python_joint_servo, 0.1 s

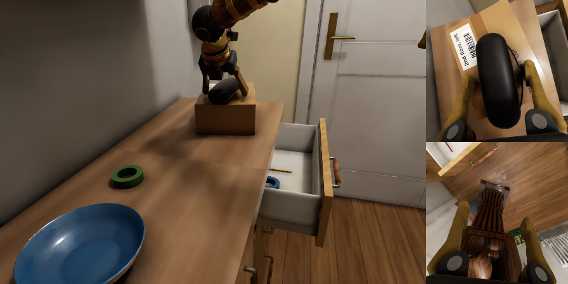R joints 131 11 74 102 128 78 -100, 365 12 409, 0 0 -100, 0 -100 0, 100. L joints 112 17 -7 43 38 -55 -81, 695 344 285, 41 -39 -83, -69 -72 0, 97. Torso joints 428. Camera 60 688 486, 81 -38 -45, -45 -89 -4
right.servo_j([2.285, 0.195, 1.288, 1.774, 2.231, 1.353, -1.740])
right.gripper.move(0.100)
left.servo_j([1.953, 0.293, -0.123, 0.754, 0.663, -0.965, -1.407])
left.gripper.move(0.097)
torso.move(0.428)

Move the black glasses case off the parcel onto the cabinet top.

left.servo_j([1.951, 0.289, -0.126, 0.746, 0.660, -0.973, -1.401])
left.gripper.move(0.057)
